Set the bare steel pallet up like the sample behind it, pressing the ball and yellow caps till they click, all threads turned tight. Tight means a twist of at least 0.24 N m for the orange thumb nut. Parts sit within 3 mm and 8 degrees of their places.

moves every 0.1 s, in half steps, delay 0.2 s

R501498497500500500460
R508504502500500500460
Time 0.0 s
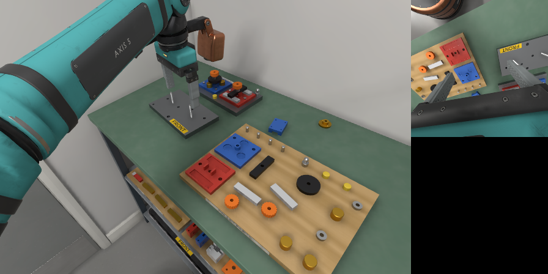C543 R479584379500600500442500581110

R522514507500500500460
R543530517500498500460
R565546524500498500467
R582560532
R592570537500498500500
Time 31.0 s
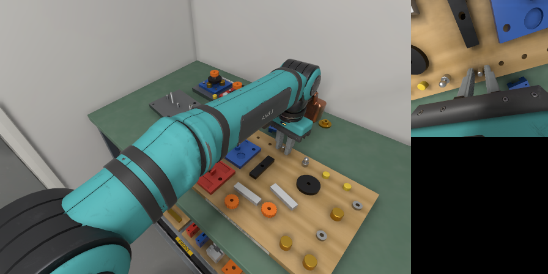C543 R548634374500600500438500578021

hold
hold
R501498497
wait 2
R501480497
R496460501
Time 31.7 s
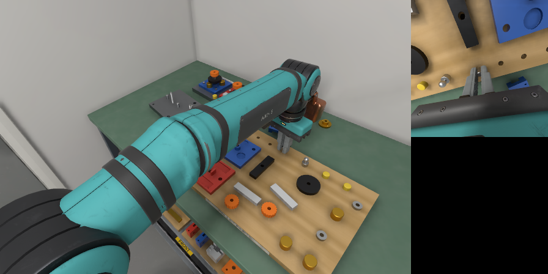C543 R548634374500600500438500578008

R479434512
R455422530
R430424550
R411436568
R399452576
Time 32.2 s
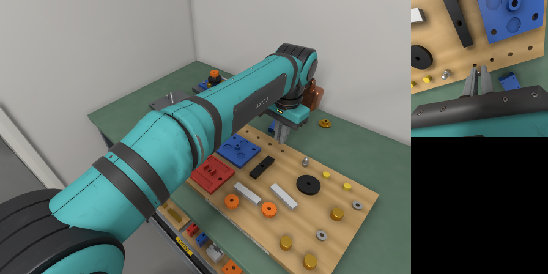C543 R544623378500600500438500578008

R392464580
R391474581
R389484582
R389492582
R389502582
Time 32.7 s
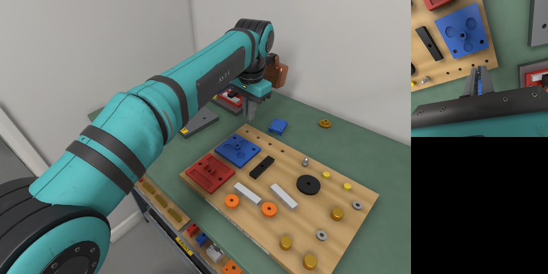C543 R520614396501600500438501578008

R391514581
R394528579
R404546572
R416560562
R443564541
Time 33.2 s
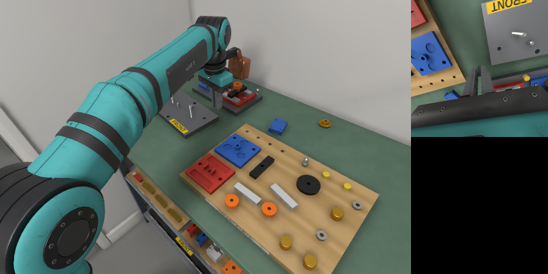C543 R496619414501600500438501578008

R467558522
R487534506
R494516499
hold
hold
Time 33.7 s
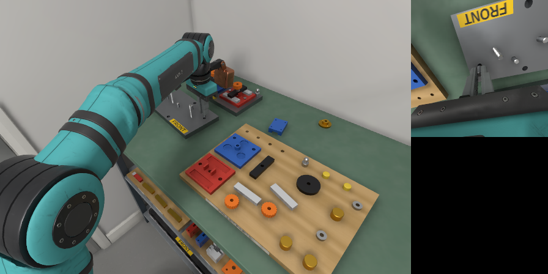C543 R489630420500600500438500578008

R501496497
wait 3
R501496497
hold
hold
R501500497
R501502497
R501508497
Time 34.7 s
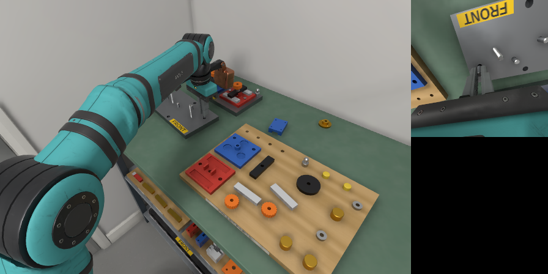C543 R489630420500600500438500578008

R499512498
hold
R499504498
hold
R501502497
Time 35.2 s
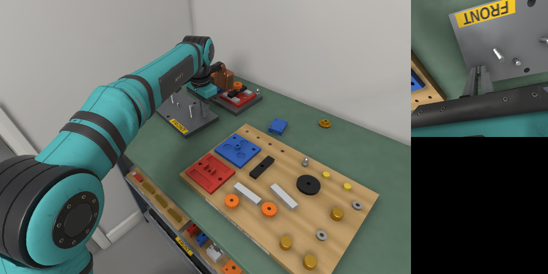C543 R489631420500600500438500578008

hold
hold
R501504497
R501510497
R501510497
R501506497500500500510
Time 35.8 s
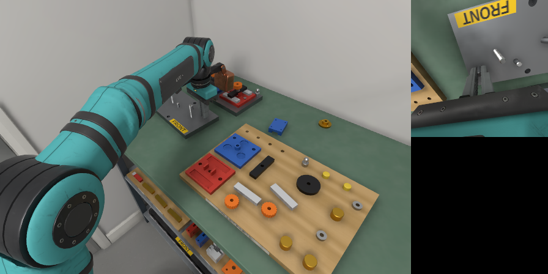C543 R489633420500600500438500578008

R501500497500500500509
hold
hold
hold
hold
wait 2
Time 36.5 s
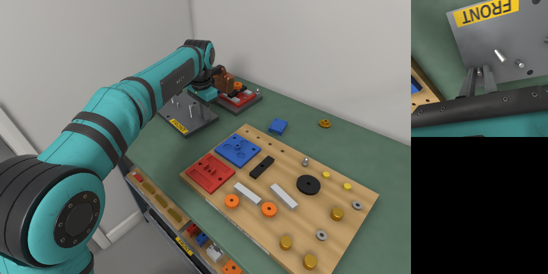C543 R489634420500600500438500578017

hold
R498498497
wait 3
R499480498
R501462497
R508434490
R521418481500500500513
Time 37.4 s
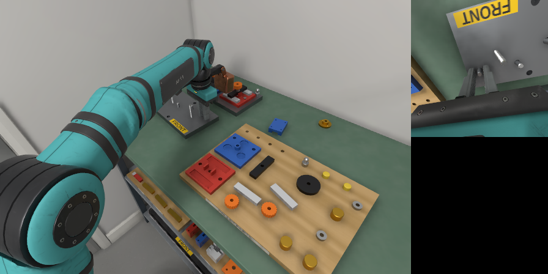C543 R489632420500600500438500578017

R546420457
R569432439
R587452425
R594466417
R597478415
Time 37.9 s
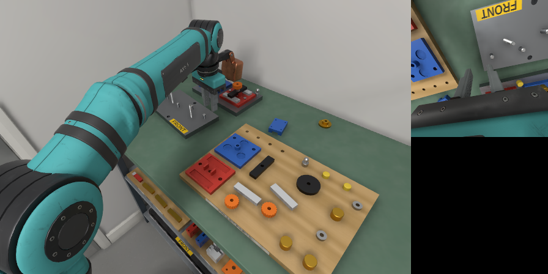C543 R497618413500600500438500578030

R598482412
R599490411
R599492411
R600496413
R599500414
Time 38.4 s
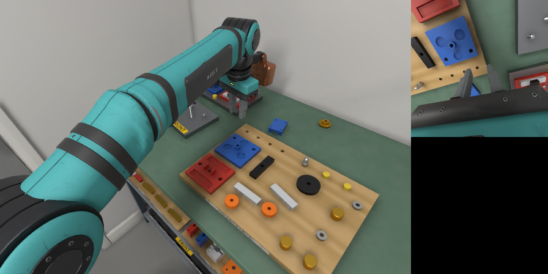C543 R518615395499600500438499578030

R599506414
R598508412
R598512412
R597516415
R592524418
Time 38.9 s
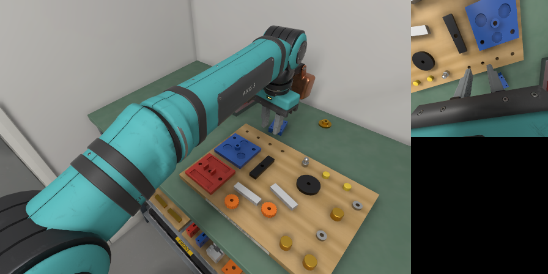C543 R542616375499600500438499578030

R585532426
R563536443
R542534462
R520522479
hold
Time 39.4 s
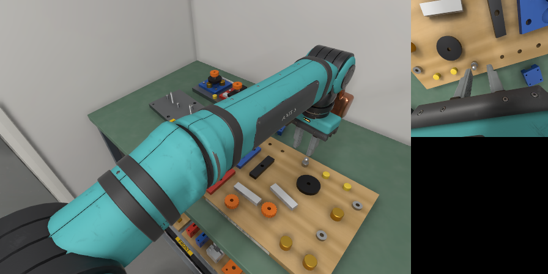C543 R558622362499600500438499578030

hold
R499498498
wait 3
R501514497
R502532499
R502542499
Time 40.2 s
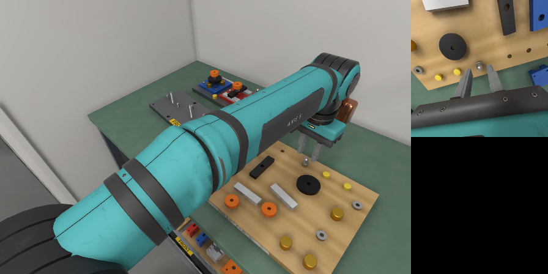C543 R560625360500600500438500578030

R502538499
R499528498
R499518498
R499510498
hold
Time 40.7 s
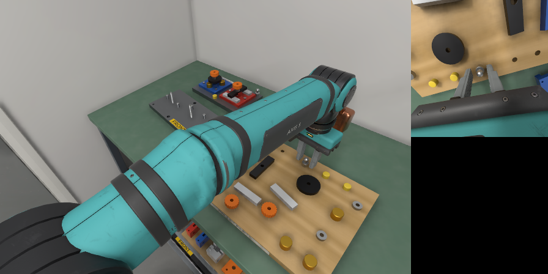C543 R560632360500600500438500578030

hold
R499498498500500500469
hold
hold
hold
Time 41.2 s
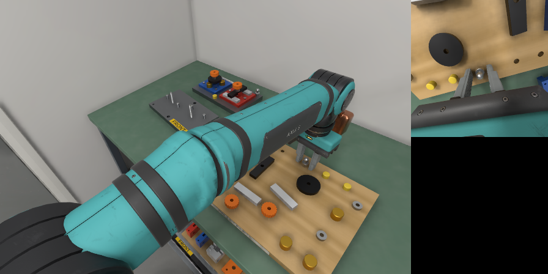C543 R560634360500600500438500578022

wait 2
R499478498
R494460502
R471442517
R444436535
R417440556
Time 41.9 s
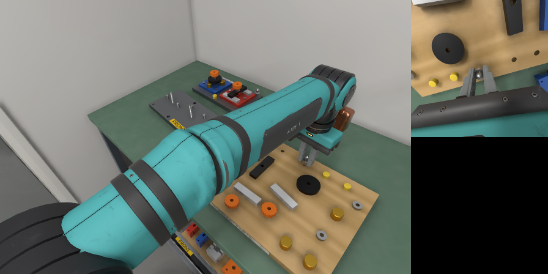C543 R559629361500600500438500578016

R400450570
R392460576
R388466578
R386470577
R386474577
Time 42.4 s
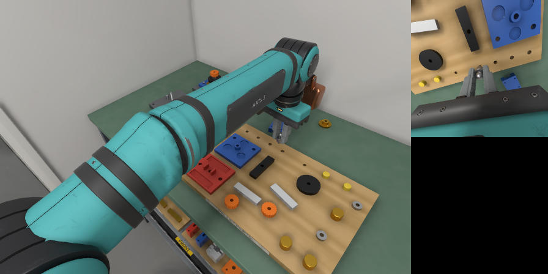C543 R539619375500600500438501578016

R387478579
R387480579
R387484579
R386486577
R386488577
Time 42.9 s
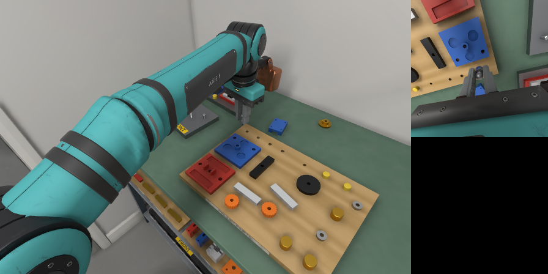C543 R517615391500600500438501578016

R386488577
R387490579
R385494580
R385496580
R384498578
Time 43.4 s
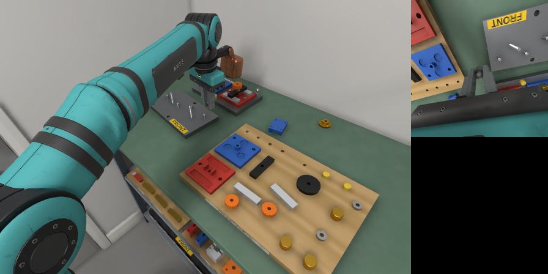C543 R492613408500600500438501578016

R386502577
R387506579
R387510579
R387514579
R387522576
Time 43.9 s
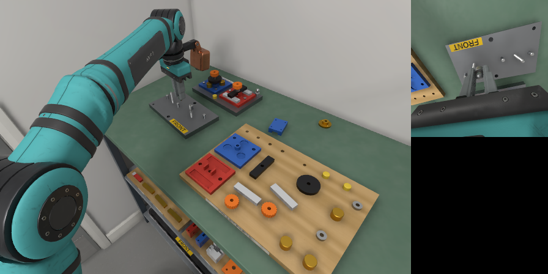C543 R465614428500600500438501578016

R391530574
R399544568
R411556561
R436560541
R461554524
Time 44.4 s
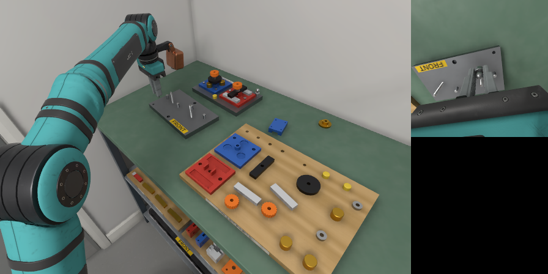C543 R442622444500600499438501578016

R484534508
hold
hold
hold
R499500498
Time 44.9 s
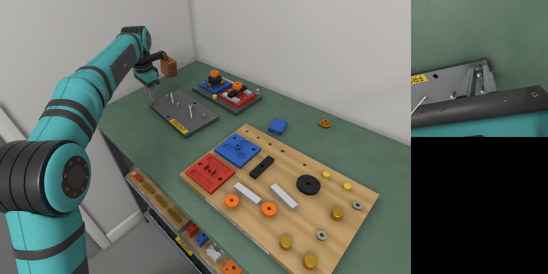C543 R437630447500600500438500578016

R499504498
R498512497
R498516497
R499512496
hold
hold
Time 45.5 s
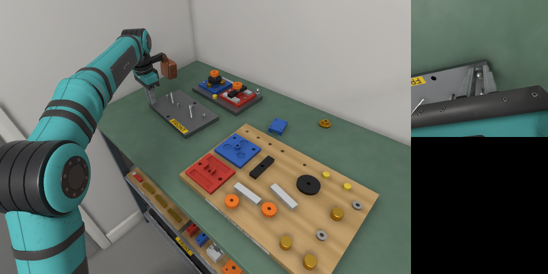C543 R437632447500600500438500578016

hold
R501508497
R499512498
R499516498
R499516498
hold
R501510497
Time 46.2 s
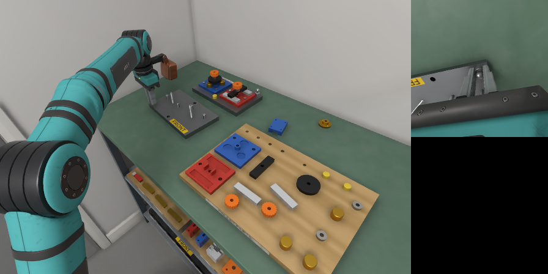C543 R437633447500600500438500578016

hold
hold
R501500497
R501494497
R501492497
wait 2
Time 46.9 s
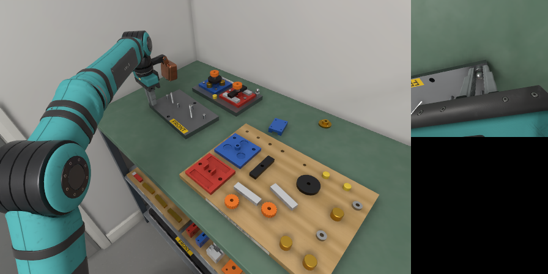C543 R437634447500600500438500578016

R501498497
R501502497
R501508497
R501512497
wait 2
R501502497
R501494497
R501492497
hold
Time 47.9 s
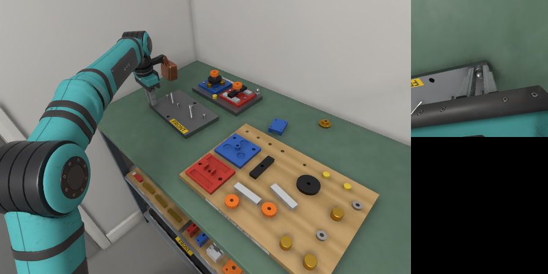C543 R437634447500600500438500578016

hold
R501492497502500499510
R501492497502500499509
hold
hold
hold
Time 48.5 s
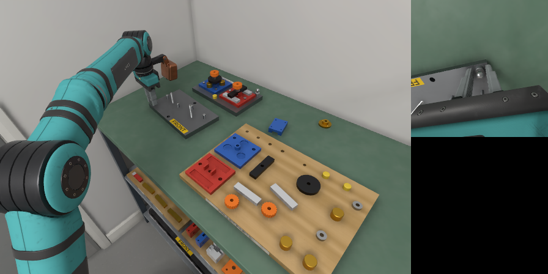C543 R437633447500600500438500578026

hold
R498480497
R499460496
R504428492
R515408487500500500505
R542410466
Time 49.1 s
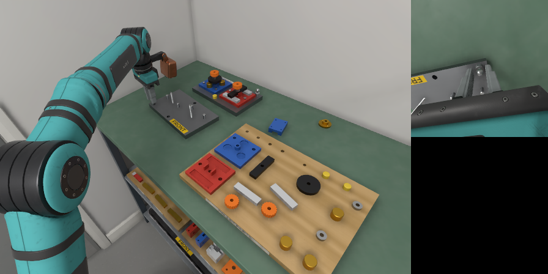C543 R437628447500600500438500578025

R570424446
R593444427
R603460421
R607472418
R608478417
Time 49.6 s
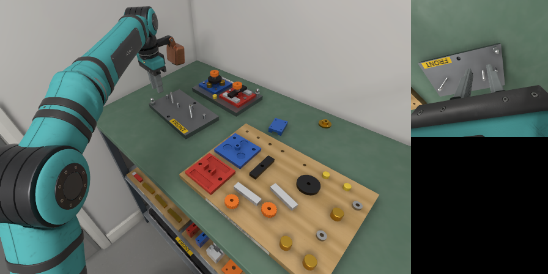C543 R450613438500600500438500578030

R608482417
R610486416
R610490416
R610492416
R608494417
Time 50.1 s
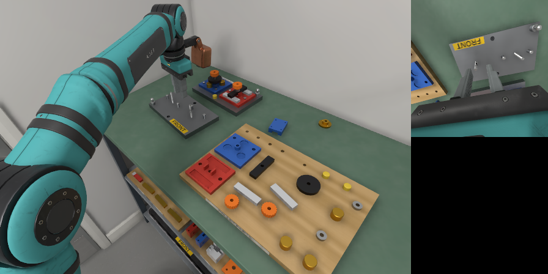C543 R476610419500600500438499578030

R607496416
R607498416
R609498414
R610500416
R610502416
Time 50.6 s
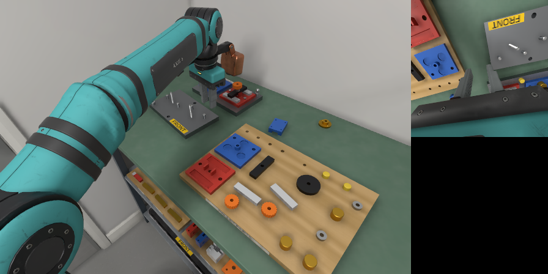C543 R499610402500600500438499578030

R608504417
R608506417
R608508417
R608508417
R608512417
